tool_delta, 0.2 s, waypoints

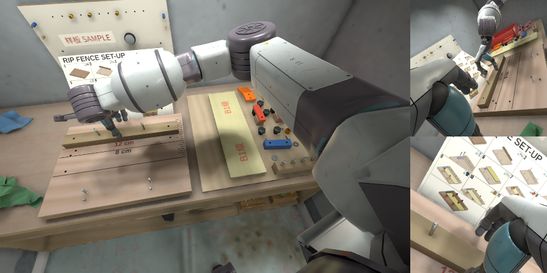R -342 550 457, 0 100 0, -17 0 99, 64, tips 22 16 153, 30 100 155, 6 100 155. L -712 415 187, 26 94 23, -71 35 -62, 119, tips 21 14 152, 30 -130 154, 6 -130 154. Base. Head -27 54. Camera 656, 0 81 59, 100 0 0

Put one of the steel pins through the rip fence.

R500500497500500499501t500500500i500500500m500499500 L499499499i500500500m500500500 B500500500 E504500
